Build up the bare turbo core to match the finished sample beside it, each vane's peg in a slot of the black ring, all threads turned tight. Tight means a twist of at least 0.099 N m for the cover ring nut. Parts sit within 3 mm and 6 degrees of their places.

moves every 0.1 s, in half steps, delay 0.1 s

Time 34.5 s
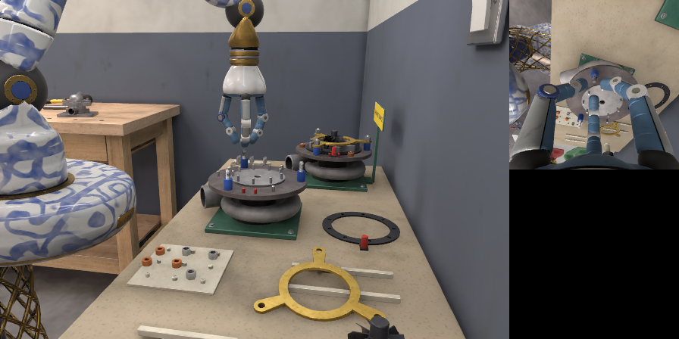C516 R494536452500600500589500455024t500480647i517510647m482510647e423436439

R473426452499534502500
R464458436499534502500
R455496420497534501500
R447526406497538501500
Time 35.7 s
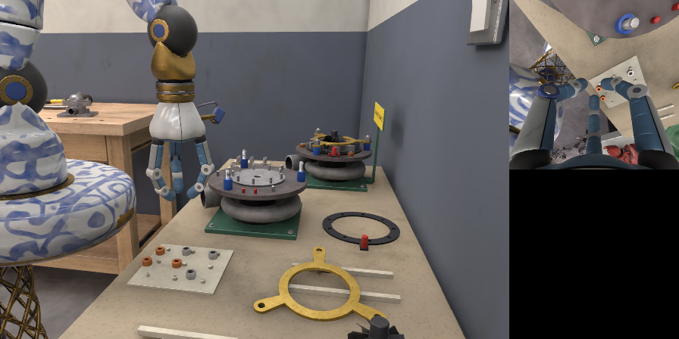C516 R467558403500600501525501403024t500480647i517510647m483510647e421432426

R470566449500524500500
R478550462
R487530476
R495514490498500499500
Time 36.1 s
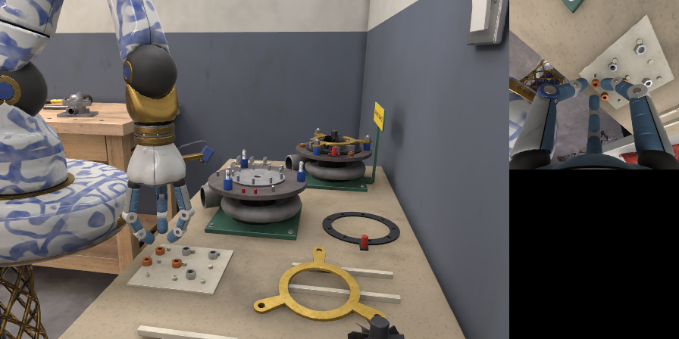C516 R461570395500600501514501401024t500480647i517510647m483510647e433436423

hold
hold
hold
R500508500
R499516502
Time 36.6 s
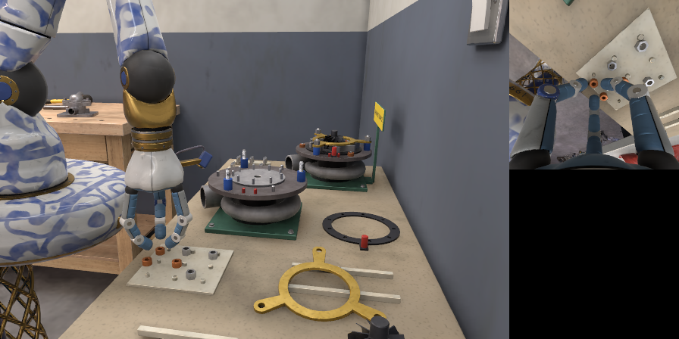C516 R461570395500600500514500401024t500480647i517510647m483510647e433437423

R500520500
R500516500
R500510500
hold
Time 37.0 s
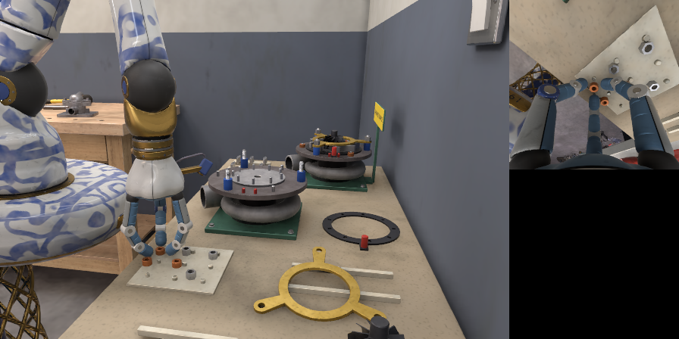C516 R461574395500600500514500401024t500480647i517510647m483510647e437438422

hold
Rt500503500i498499500m503498500
Rt500506500i496497500m504497500
Rm504497500
Rt500506500i496497500m504497500
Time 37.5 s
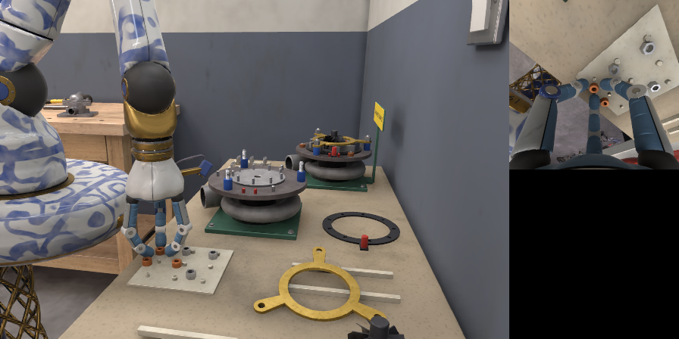C516 R461574395500600500514500401018t500484647i515509647m486509647e437438422

Rt500505500i496498500m504497500
Rt500505500i496498500m505497500
Rt500502498i497498498m503498498
Rt500505496i493496495m507496495
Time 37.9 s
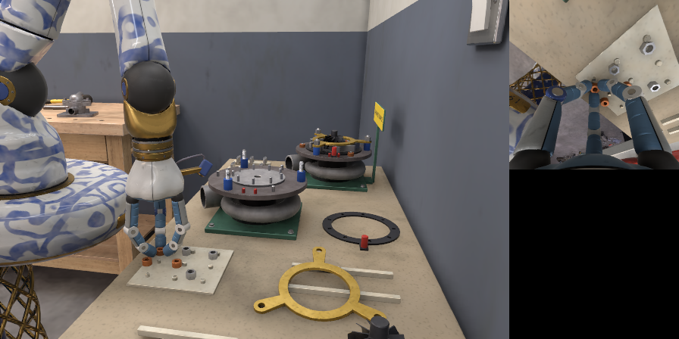C516 R461574395500600500514500401011t500488648i513507647m488507648e437438422

R502500501i492496495
R500492500i493496497m506497497
R499482502t500505498
R502460505500498500500i493496497
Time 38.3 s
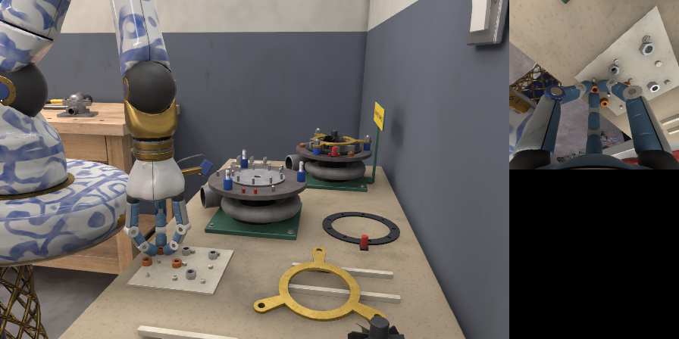C516 R461573395500600500514500401010t500488646i512507646m489506646e435438423

R506438513500496500500
R516420533500488500500
R526412556500482500500
R540416578499476502500
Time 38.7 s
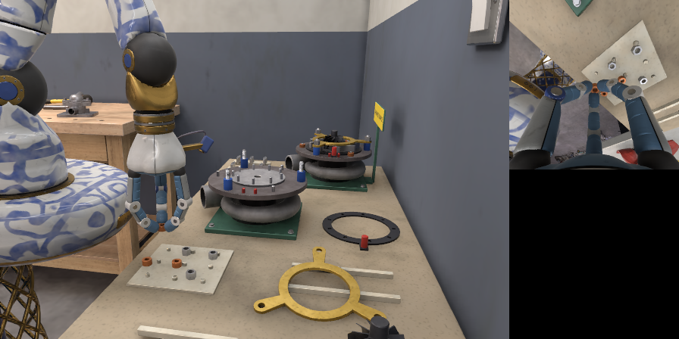C516 R465557402501600500522500402010t500488646i512507647m488506646e418431424

R547430594499476502500
R552446608499474502500
R553462613502476501500
R550484608502478501500
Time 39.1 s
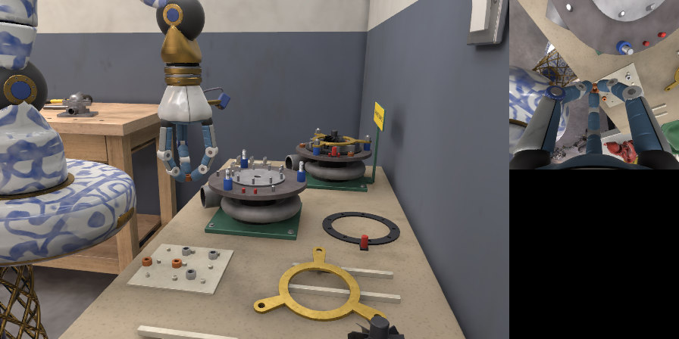C516 R475545422500600499538499408010t500488646i512507647m488506646e413430425

R544504595502482501500
R531520567502488501500
R520528539503494499500
R509520516
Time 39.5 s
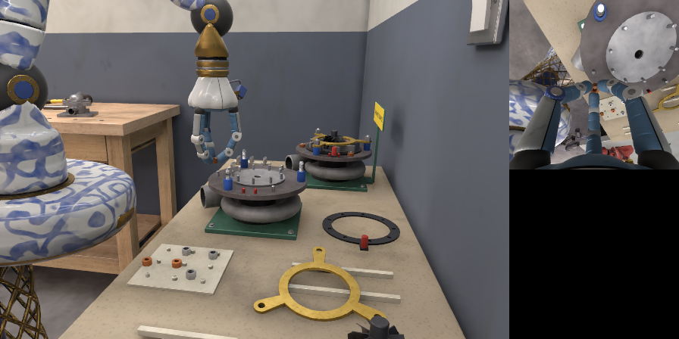C516 R481547436499600499546500411010t500488646i512507647m488506646e420434436

R502508505
hold
hold
R498504499504500495500t500504498i493495496m507498497
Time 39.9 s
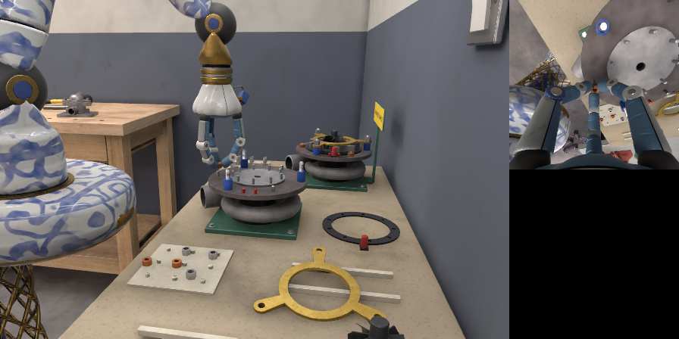C516 R482549437500600500547500411010t500488646i512507647m488506646e420434436

R496508501505500491500
R496508499505500493500
R498508499
R500510500
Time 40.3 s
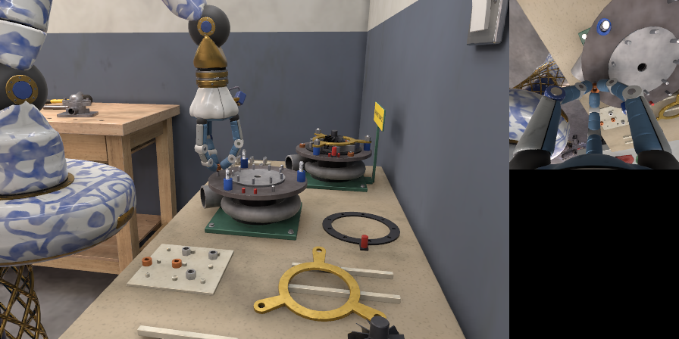C516 R482551437504600503547501412010t500488646i512506646m489507646e419433435

R500512500
R500514500
R500514500e508506513
hold
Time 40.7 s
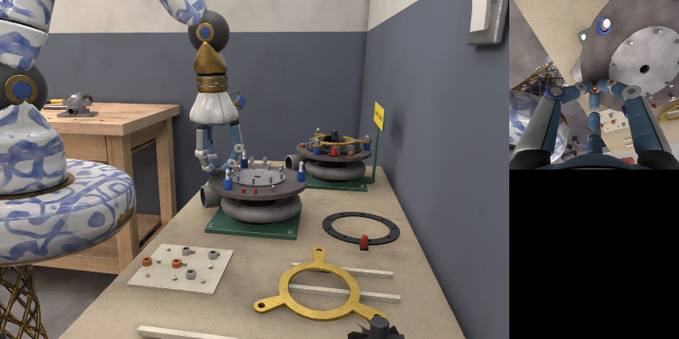C516 R482553437504600503547501412010t500488646i513506646m489507646e421434436

hold
R500502500i492497496m505496498
hold
Rt500503499i494498497m504497498
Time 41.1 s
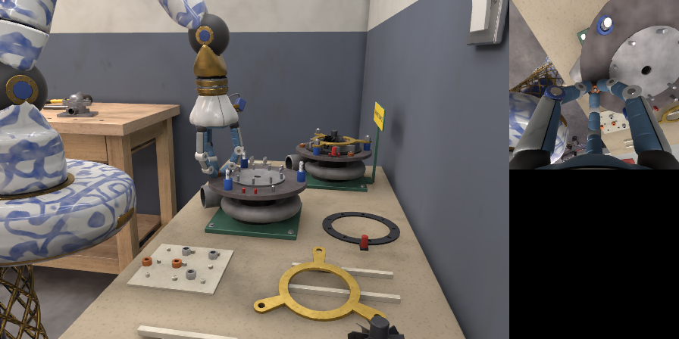C516 R482554437504600503547501412010t500488646i513506646m489507646e421434437

Rt500501499i498499499m501499499
Rt500499500i501500500m500501500
Ri501500500m499501500
Rt500498500i502501500m498501500
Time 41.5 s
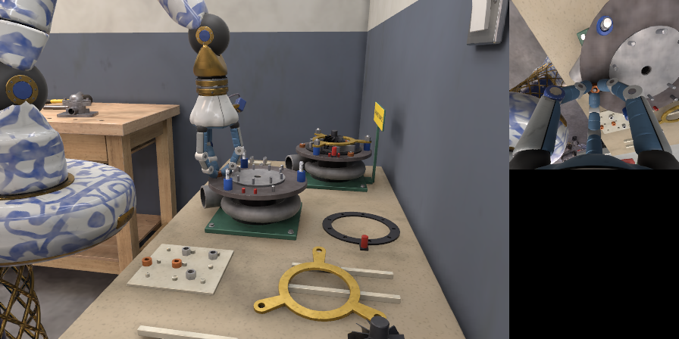C516 R482554437504600503547501412012t500487646i514507647m489507646e421434437

Rt500497500i502501500m497502500
Rt500494500i504503500m495503500
Rt500493500i505503500m494503501
Rt500493501i505504501m493503502
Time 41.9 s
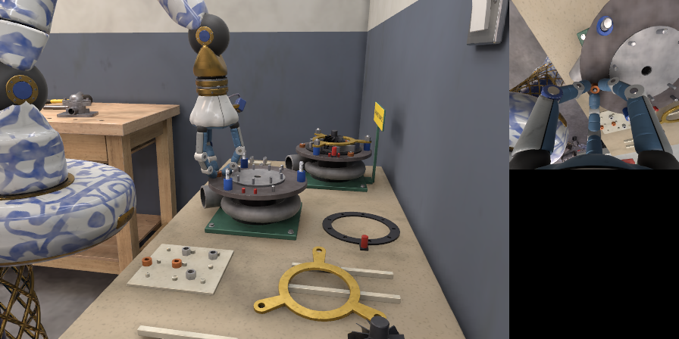C516 R482554437504600503547501412018t500483646i516508646m486509645e421434437

Rm494503502
R500498500m495502502
R499480497t500504499i496498499m502499500
R496460492500502500500t500506498i492496497m506496498
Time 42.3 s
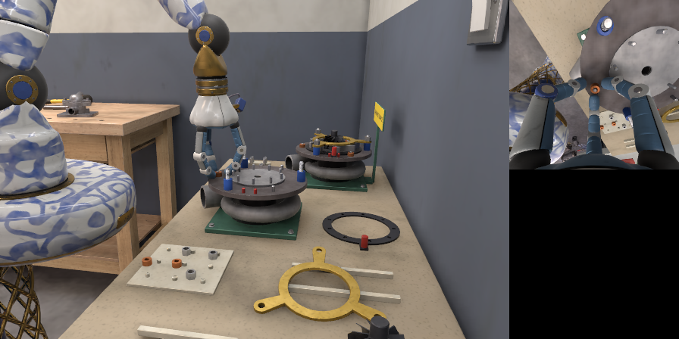C516 R482554437504600503547501412027t500478647i519511647m482510646e420434436

R487456472500508500500
R478466449500516500500t500499501i502501501m498501501
R465488421499528502500
R455508401499538504500
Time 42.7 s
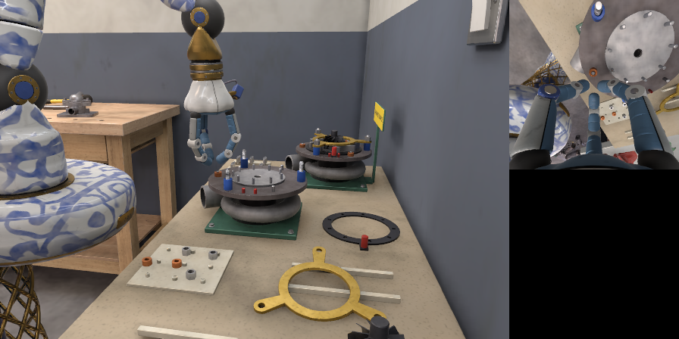C516 R479546430505600503539501408018t500482646i514508645m486508645e413430426

R449528388499544504500i502501501
R450542386499546504500t500499500
R449554388498546506500
R452560391498546506500
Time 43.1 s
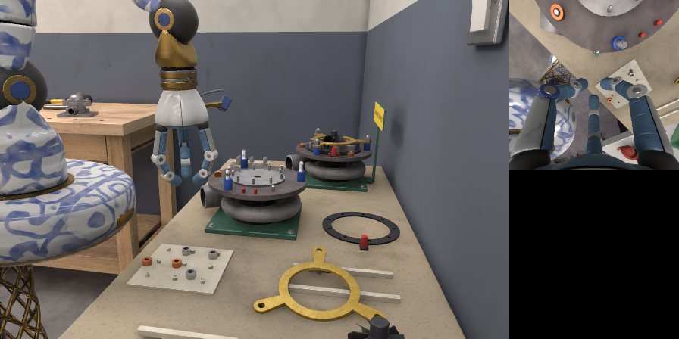C516 R468552407503600502509502400024t500480647i517510647m483510646e414431423

R458564404497542503500
R467564422497534503500
R475558446497522503500
R486546467497510501500
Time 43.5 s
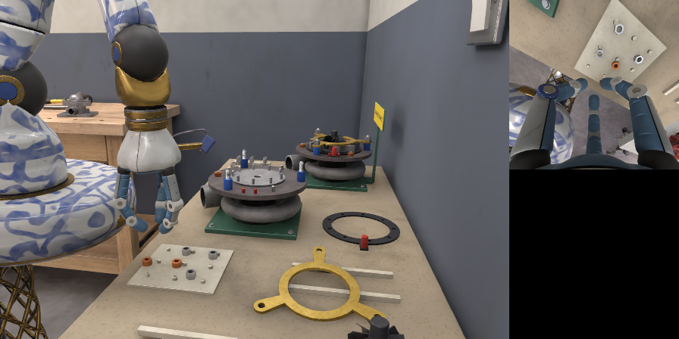C516 R460565389500600501482501402024t500480646i517510647m483510646e431436422

R493528485498504499500
hold
hold
hold
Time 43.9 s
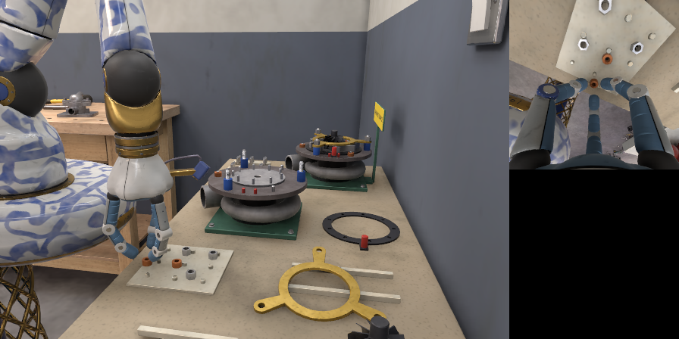C516 R458570386500600500479500402024t500480646i517510647m483510646e435437420

hold
R500508500
R500516500
R500520500
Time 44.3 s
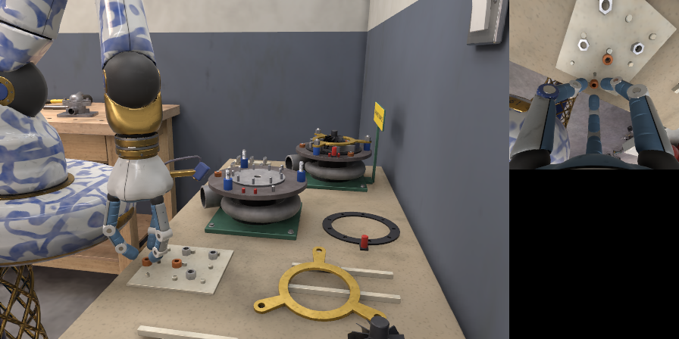C516 R458572386500600500479500402024t500480646i517510647m483510646e436438420

R500516500
R500508500
hold
hold
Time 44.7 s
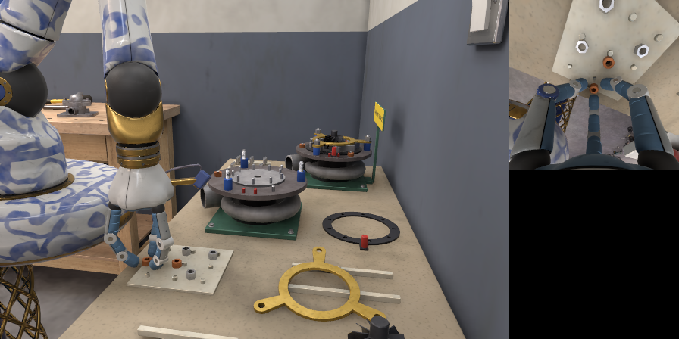C516 R458574386500600500479500402024t500480646i517510647m483510646e438439419

Rt500505500i496497500m504498500
hold
Rt500505500i495497500m504498500
Rt500505500i495498500m504498500
Rt500505500i495498500m504498500
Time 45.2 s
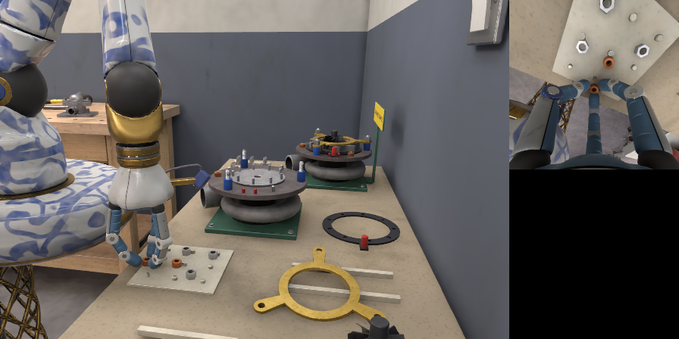C516 R458574386500600500479500402013t500486647i513507647m487508647e438439419

Rt500501500i499500500m501500500
Rt500503498i495497497m505497497
R500502500t500505497i492496495m507495495
R500498500i493496496
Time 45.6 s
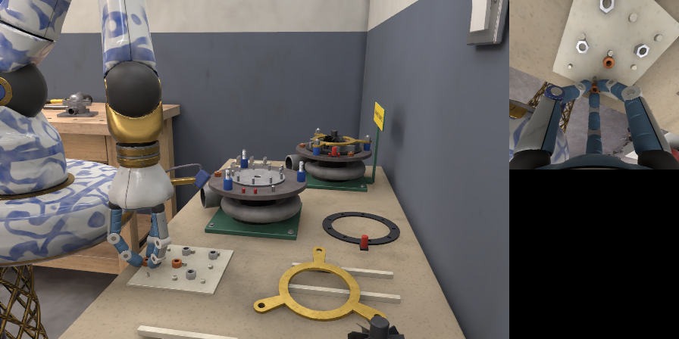C516 R458574386500600500479500402011t500487646i511506646m488507646e438439419

R500488500m506496497
R507474505m506497497
R519462511500498500500
R541450523500490500500
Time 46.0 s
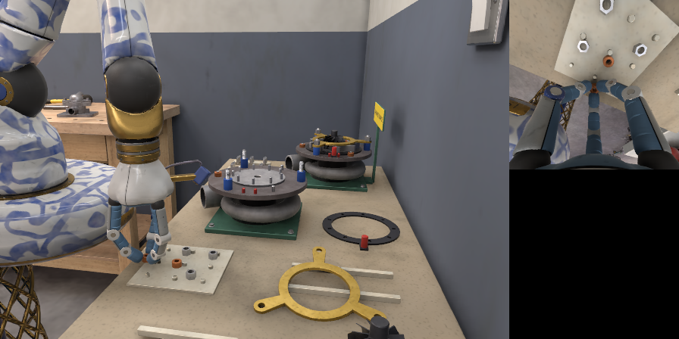C516 R460569387500600500480500402010t500487646i511506646m488507646e434437421

R561442533500478500500e469488540
R578438543500468500500e476494538
R588438551500464500500e487498529
R595440554500464500500e497502525
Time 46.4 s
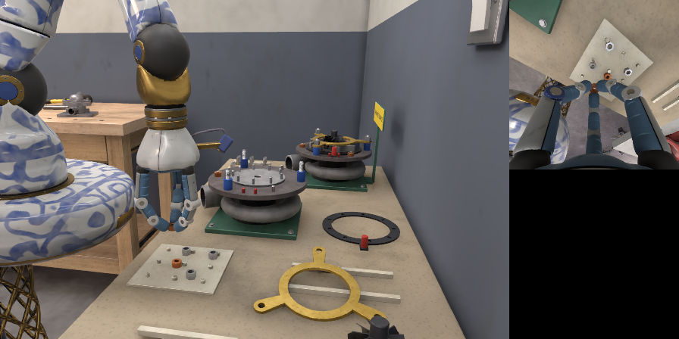C516 R473558394500600500496500400010t500487646i511506646m488507646e429435429

R597444556500462500500
R599452557500462500500
R599460557500464500500
R592474552503468499500
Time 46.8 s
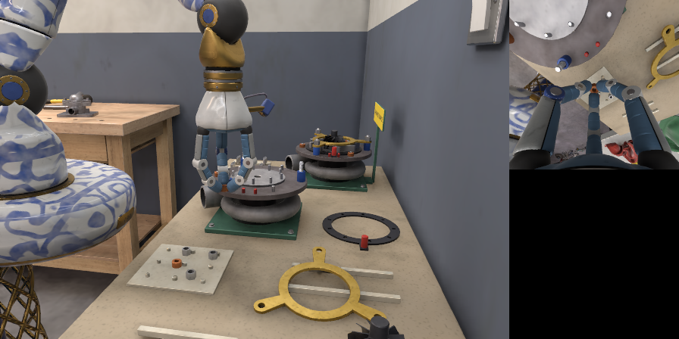C516 R493547406500600499522499403010t500487646i511506646m488507646e433438434

R577492545503474499500
R557512531501482498500
R534528519501490498500
R516528508
